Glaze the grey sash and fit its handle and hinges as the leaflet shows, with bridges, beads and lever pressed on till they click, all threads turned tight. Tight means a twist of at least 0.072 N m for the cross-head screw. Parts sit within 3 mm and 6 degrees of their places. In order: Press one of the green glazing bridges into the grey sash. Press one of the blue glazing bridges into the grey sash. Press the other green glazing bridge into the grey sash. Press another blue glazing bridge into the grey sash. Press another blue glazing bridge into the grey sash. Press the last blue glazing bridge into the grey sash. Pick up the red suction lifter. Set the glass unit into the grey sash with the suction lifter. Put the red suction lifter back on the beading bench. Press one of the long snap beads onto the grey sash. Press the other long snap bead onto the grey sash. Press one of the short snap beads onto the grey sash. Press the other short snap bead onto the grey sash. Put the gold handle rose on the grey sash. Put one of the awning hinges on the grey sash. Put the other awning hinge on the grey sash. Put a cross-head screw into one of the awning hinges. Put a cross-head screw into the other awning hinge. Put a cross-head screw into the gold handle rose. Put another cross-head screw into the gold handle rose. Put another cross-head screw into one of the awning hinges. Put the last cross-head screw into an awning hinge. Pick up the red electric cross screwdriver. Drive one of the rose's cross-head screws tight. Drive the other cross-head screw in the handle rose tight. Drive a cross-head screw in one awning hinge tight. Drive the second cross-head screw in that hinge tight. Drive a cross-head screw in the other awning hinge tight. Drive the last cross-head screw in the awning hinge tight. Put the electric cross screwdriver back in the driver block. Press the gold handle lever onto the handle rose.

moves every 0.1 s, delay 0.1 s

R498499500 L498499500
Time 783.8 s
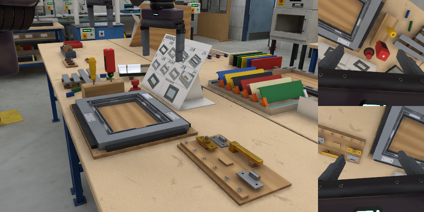C522 R501542439500600500425500566110e463457375 L439531542500600500425500566110e364456522

R498496500 L498497500
R498490500e501490503 L498490500e503492499
R498482499e502482503 L498482499e503483500
R498476499e501477503 L498476499e503479499
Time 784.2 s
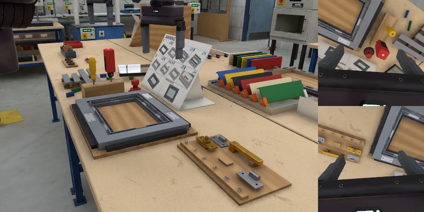C522 R501539439500600500425500566110e463455375 L439528542500600500425500566110e364454522

R498473499e500477504 L497474499e504479497
R499475500e501478504 L498476500e504481498
R499478500e502479504 L498480500e504482499
R498483500e503481503 L498485500e503483501
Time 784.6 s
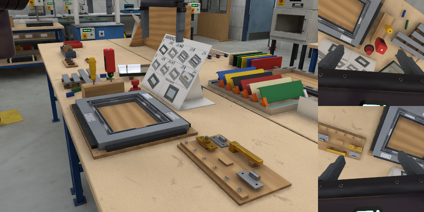C522 R501528439500600500425500566110e462445375 L439517542500600500425500566110e364444522

R498491500e504487503 L498491500e503489502
hold
hold
hold
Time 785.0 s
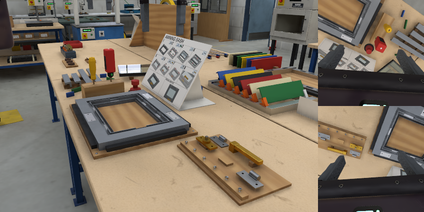C522 R501525439500600500425500566110e463440375 L439514542500600500425500566110e364439523

hold
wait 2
R499499498
R500499496501501500500
R500499494
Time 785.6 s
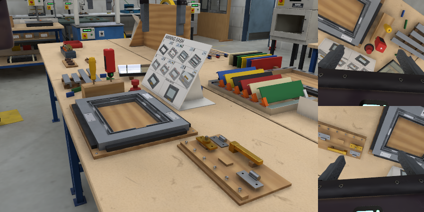C522 R501525438500600500425500566110e463440374 L439514542500600500425500566110e364439522

R500500492502501500500
R500501491503502500500
R500501489503502501500
R500502488503502501500e497505490
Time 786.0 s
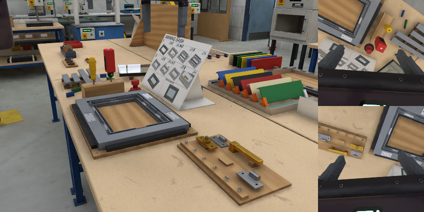C522 R502525435499600503426497568110e462443370 L439514542500600500425500566110e364439522

R500504488504502501500
R499506488504501502500
R497508489505501502500
R496509490506501502500
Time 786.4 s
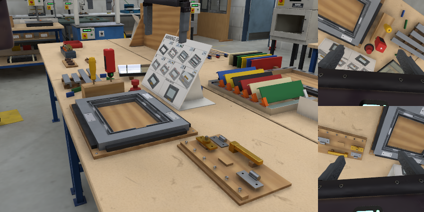C522 R503528430497600509428491569110e461447363 L439514542500600500425500566110e364439522

R494511492506500503500e501519485
R492513495506499503500e503522486
R490515499507498504500e504524488
R488516503507497504500e505526489
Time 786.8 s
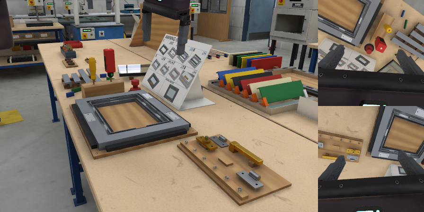C522 R501533427492598519429481568110e460455355 L439514542500600500425500566110e364439522

R486516507507496504500e506528491
R484517511507494504500e508530493
R481517515507493504500e510531496
R479515519507491504500e512531499
